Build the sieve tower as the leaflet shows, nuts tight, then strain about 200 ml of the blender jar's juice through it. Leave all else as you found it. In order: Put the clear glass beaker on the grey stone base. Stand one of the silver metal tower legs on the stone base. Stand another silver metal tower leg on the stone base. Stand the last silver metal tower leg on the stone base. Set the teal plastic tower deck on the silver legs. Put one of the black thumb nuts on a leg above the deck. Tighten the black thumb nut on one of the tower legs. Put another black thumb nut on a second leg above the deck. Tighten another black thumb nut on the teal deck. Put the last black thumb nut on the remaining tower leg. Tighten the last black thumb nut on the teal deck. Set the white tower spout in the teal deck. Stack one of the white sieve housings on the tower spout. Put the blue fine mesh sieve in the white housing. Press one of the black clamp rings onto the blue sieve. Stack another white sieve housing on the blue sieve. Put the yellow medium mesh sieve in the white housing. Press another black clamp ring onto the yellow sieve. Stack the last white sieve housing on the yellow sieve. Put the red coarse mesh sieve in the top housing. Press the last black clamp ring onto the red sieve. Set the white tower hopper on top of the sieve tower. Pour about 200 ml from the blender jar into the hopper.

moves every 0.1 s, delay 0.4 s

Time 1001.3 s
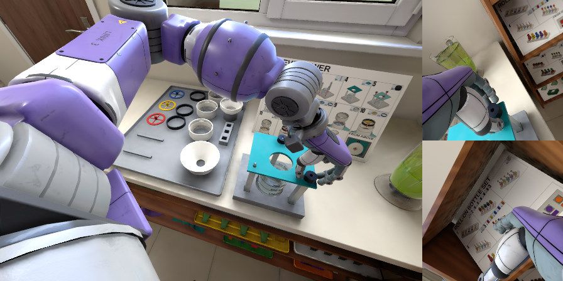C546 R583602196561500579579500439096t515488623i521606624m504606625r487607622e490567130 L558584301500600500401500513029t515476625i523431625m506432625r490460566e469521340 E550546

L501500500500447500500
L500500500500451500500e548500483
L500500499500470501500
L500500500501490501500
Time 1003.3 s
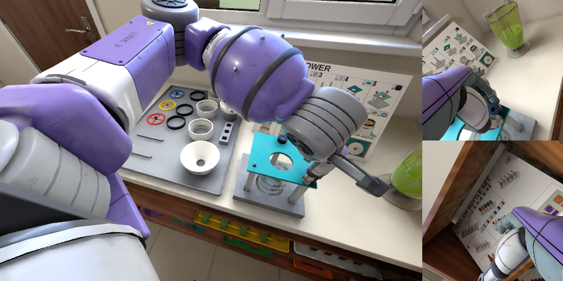C546 R583602196561500579579500439096t515488623i521606624m504606625r487607622e490567130 L558584301500600500412500452020t516470624i524436626m507435625r490460562e483521338 E550546

L501500501500537499500
L500500501501537499500e506505501
L500500500500537499500t499489497r500499499
L500499499500539500500
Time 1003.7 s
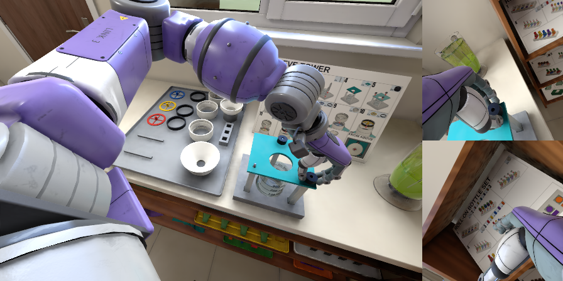C546 R583603196561500579579500439096t515488623i521606624m504606625r487607622e490567130 L558585301500600500402500519020t516470624i524436626m507435625r490460559e470520340 E550546

L500500499500544500500e526514498
L501500499500549500500r500499499
L501499499500553499500
L500500499500554499500e547506487
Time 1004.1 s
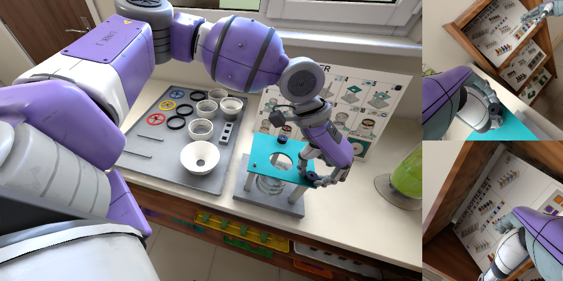C546 R583602196561500579579500439096t515488623i521606624m504606625r487607622e490567130 L558584301501600500426501567020t516470624i524436626m507435625r490458557e471521340 E550546

L500500500501555500500
L500500500502553500500
L500500499501554500500e544500478
L500499500501552500500
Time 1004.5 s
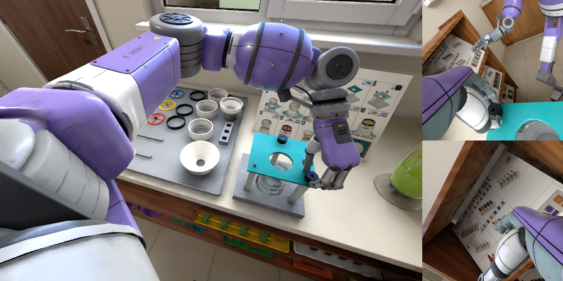C546 R583602196561500579579500439096t515488623i521606624m504606625r487607622e489567130 L558584301501600499489501599020t515470624i524436626m507435625r490457556e484528338 E550546

L500499500502533500500
L500500500502513500500
L500499500501503500500
hold
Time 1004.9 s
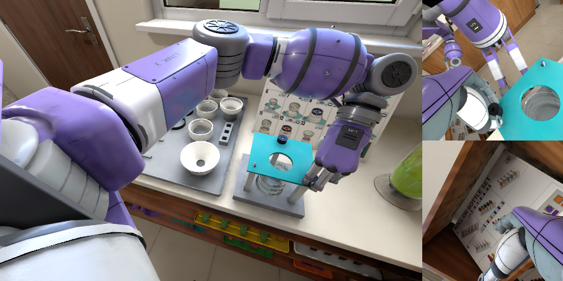C546 R583602196561500579579500439096t515488623i521606624m504606625r487607622e490567130 L558584301501600498562501578020t515470624i524436626m507435625r490457556e503529330 E550546

Lt500491498i499505499m500504499
Lt500497499i500502499m500502499
L500500500501497500500t500501500i500499500m500499500
L500500500500479500500t500501500e488497508
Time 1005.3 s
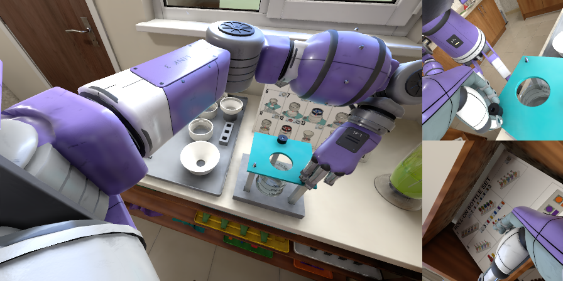C546 R583602196561500579579500439096t515488623i521606624m504606625r487607622e490567130 L558584301501600499577500564020t515470624i524436626m507435625r490457556e509529326 E550546

L500500500500459500500t500501500i500498500m500498500
L499500501500449500500t500502500i500497500m500497500
L499500501499447500500t500503500i500497500e457500521
L499500501499447500500
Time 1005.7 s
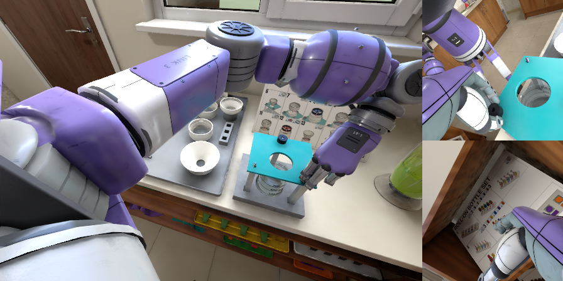C546 R583602196561500579579500439096t515488623i521606624m504606625r487607622e490567130 L558584301501600500573499568022t515472625i524435626m507434625r490457556e509529327 E550546

L500500500499447500500r500502504e454493515
L500500500499447499500r500501505
L500499500499447499500r500501505
L499499500499453499500r500501506e470479503
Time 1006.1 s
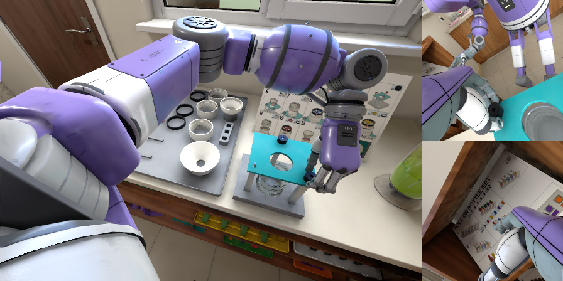C546 R583602196561500579579500439096t515488623i521606624m504606625r487607622e490567130 L558584301501600500508500600028t515474625i524432626m507432625r490457556e495528334 E550546

L500500500500460500500r500501505
L500500500500463500500r500501504
L499500499499464500500
L499499499499465500500e496494499
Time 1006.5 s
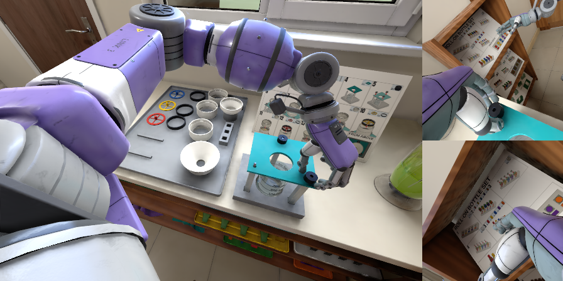C546 R583602196561500579579500439096t515488623i521606624m504606625r487607622e490567130 L558584301500600500435500576029t515475625i524431626m507431625r490459561e476525339 E550546

L500500500500464500500
L501500501500461500500
L502499500500457499500
L501499500500453500500
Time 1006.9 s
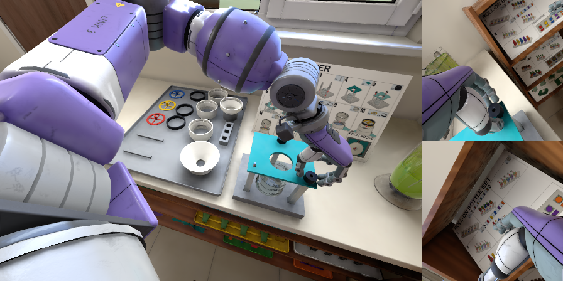C546 R583602196561500579579500439096t515488623i521606624m504606625r487607622e490567130 L558584301500600500405500532029t515475625i524431626m507431625r490460566e470515339 E550546

L501500501499449500500e540497492
L501500501500447500500
L501499500500447500500
L500499499500458500500e541499484
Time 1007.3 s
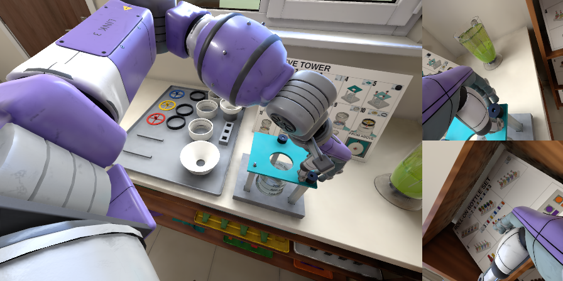C546 R583602196561500579579500439096t515488623i521606624m504606625r487607622e489567130 L558583301500600500404500474029t515475625i524431626m507431625r490460566e473516339 E550546

L500501499501478501500
hold
L499501501
hold
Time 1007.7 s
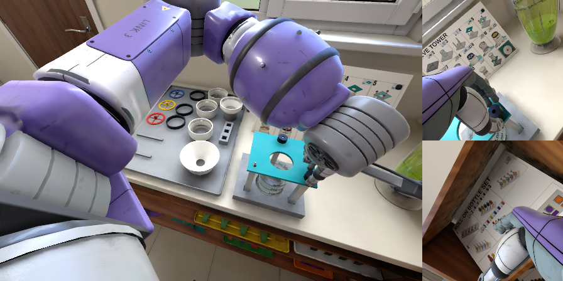C546 R582601196561500579579500439096t515488623i521606624m504606625r487607622e489566130 L558583301502600499447500415029t515475625i524431626m507431625r490460566e491515334 E550546

Lt500494500i500506500m500505500
L500500499500501500500
Li500506500m500505500
L500500500500502500500t500499500i500502500m500501500
